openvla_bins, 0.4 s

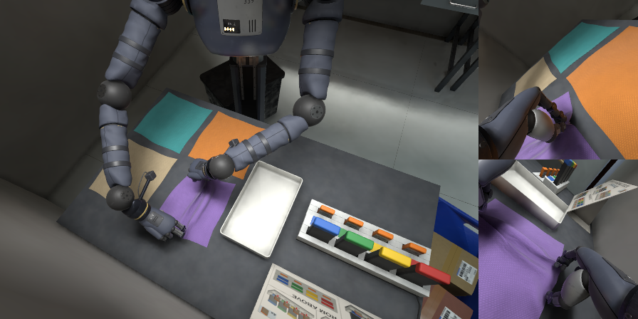R -225 231 875, 7 48 87, 88 39 -29, 49, tips 15 14 125, 24 78 126, 6 78 126, -10 40 66, -22 39 60. L -122 61 944, 5 48 87, 87 41 -28, 0, tips 13 -33 124, 22 -43 123, 7 -45 124, -10 -43 56, -22 -42 50. Base. Camera 891, -6 -48 -88

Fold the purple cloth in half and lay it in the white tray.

133 129 126 128 128 128 77 128 137 128 128 123 128 128 122 128 128 128 128 128 128 128 128 128 128 128 128 128 1 128 128 128 128 128 128 128 128 128 128 128 128 128 128 128 128 128 128
